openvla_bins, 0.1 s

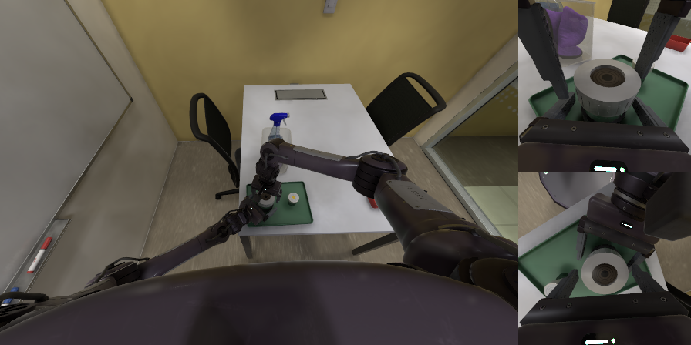R 30 106 770, 0 56 83, -94 -28 19, 99. L 30 139 818, 64 -29 71, 70 59 -40, 107. Base. Head -5 56. Camera 784, 0 -56 -83

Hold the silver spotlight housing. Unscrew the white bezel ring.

128 128 128 128 128 128 151 128 128 128 128 128 128 162 128 128 128 128 128
